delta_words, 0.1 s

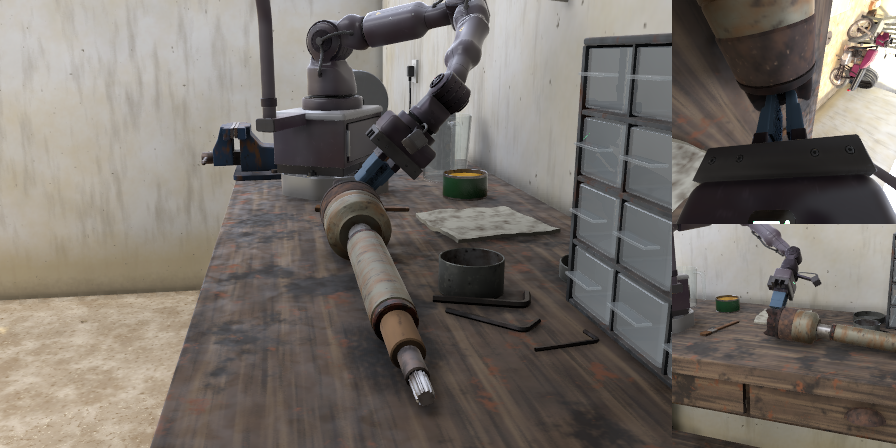R 45 193 1019, -69 72 -1, -71 -69 -14, 9. Camera 1169, -1 25 97, 100 2 0

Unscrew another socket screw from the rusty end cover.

R right 2 down 4 away 1 tipnear 2 ccw 2 tipleft 17 close 9
